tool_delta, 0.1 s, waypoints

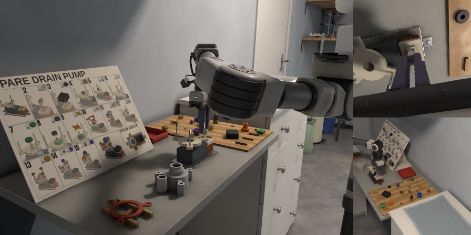R 87 279 933, 0 100 0, 55 0 84, 9. Base. Camera 363, 0 26 97, 100 -1 0

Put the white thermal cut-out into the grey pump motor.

R498500509500500500491 B500500500
